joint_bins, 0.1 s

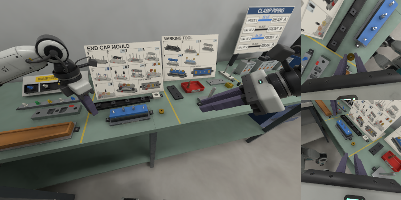R joints 78 80 -62 127 -69 64 -18, 409 -188 158, 29 60 -74, 90 -44 0, 25. L joints 90 58 -79 108 -87 100 18, 435 276 78, 1 0 -100, -54 -84 0, 29. Torso joints 334. Base. Head 2 44. Camera 152 3 427, 72 3 -70, 3 -100 0

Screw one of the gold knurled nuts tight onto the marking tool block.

128 128 128 128 128 128 128 51 131 117 129 125 130 131 150 33 128 128 128 128 128 128
